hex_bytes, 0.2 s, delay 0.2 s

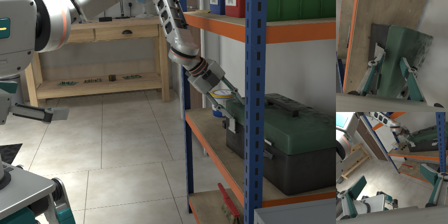R -284 202 778, 43 25 86, 83 27 -49, 144. L 200 374 1215, 61 77 18, 74 -64 22, 49. Camera 551, -2 30 95, 100 5 0

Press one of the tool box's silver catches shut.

8008008008008008000017B17BB7567EE7D4802883
